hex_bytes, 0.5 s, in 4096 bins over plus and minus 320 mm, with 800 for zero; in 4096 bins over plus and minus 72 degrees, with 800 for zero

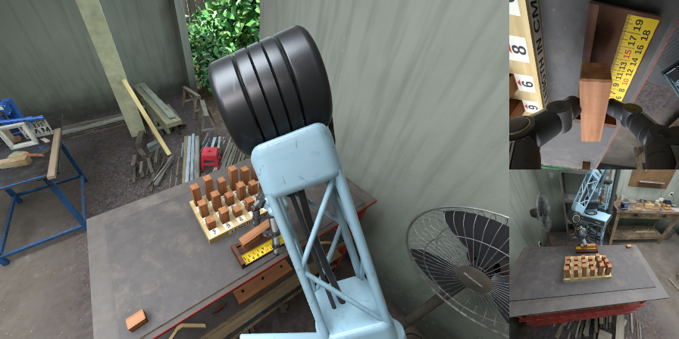R 28 717 502, -28 94 -17, 62 4 -79, 25, tips 0 -26 175, 30 109 169, 0 22 178, -30 109 168. Base. Camera 823, 0 65 76, 100 0 0

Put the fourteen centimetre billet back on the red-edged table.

9BB70064C72A91F22EEEC8007F280A8007C682280080E8078007B9828800800800
